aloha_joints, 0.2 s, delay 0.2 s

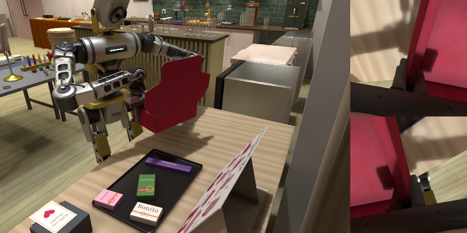R joints 68 26 -77 114 73 -101 84, 356 -56 926, 0 -1 -100, 0 -100 1, 9. L joints 56 51 -62 125 72 -102 67, 353 189 931, 1 1 -100, 0 -100 -1, 9. Torso joints 436. Base. Camera 1221 -616 1445, -67 60 -45, 67 74 0
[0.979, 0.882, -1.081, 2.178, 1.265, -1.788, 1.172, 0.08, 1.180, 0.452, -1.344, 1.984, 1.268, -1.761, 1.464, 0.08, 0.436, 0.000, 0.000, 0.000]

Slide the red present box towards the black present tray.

[0.983, 0.870, -1.093, 2.182, 1.255, -1.804, 1.188, 0.00, 1.182, 0.451, -1.338, 1.990, 1.270, -1.760, 1.474, 0.00, 0.436, 0.022, 0.003, 0.222]
